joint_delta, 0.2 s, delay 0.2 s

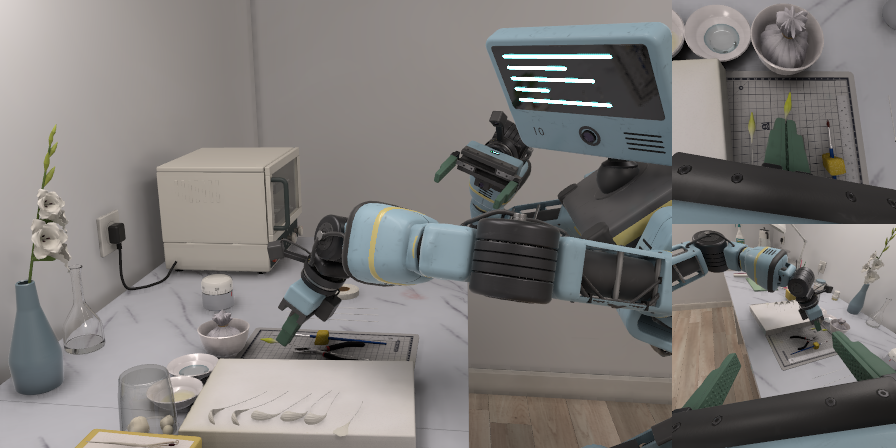R joints 102 33 -23 140 -103 76 8, 418 -52 241, 42 86 -29, 89 -32 34, 110. L joints -31 144 67 85 89 -54 -142, 711 199 43, 51 -15 -84, -25 -97 1, 1. Torso joints 226. Camera 428 1247 513, 18 -95 -25, -98 -17 -3

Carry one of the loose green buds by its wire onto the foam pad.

R499500500500500500500500 L504500521492507476489504
